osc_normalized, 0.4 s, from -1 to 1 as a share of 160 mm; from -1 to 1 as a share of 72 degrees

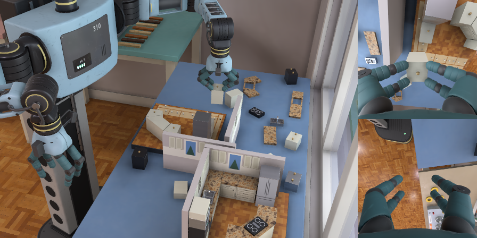R 327 -350 227, 0 0 -100, 99 16 0, 56, tips 19 -36 131, 19 36 131, -19 36 131, -19 -36 131. L 426 266 170, 0 0 -100, -91 -42 0, 27, tips 19 21 109, 19 -22 110, -19 -22 110, -19 21 109. Base. Camera 950 -786 894, -44 68 -59, 84 54 0

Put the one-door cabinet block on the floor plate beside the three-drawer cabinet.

[0.000, 0.000, 0.000, 0.000, 0.000, 0.000, 0.00, 0.000, 0.000, 0.000, 0.000, 0.000, 0.000, 0.000, 0.000, 0.000, 0.000, 0.000, 0.000, -0.039, -0.086, -0.372, 0.000, -0.004, -0.057, 0.78, 0.000, 0.000, 0.000, 0.000, 0.000, 0.000, 0.000, 0.000, 0.000, 0.000, 0.000, 0.000, 0.000, 0.000, 0.000]
